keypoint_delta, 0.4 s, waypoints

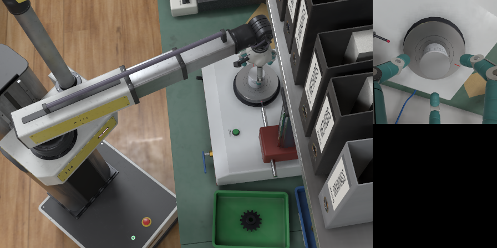R 110 1586 926, -1 100 0, -2 -1 100, 88, tips 0 -52 147, 45 26 147, -45 26 146. Camera 2646, -8 91 41, 100 9 0

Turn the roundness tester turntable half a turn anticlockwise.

R500480500500500496500500505t500500500i500500500m500500501
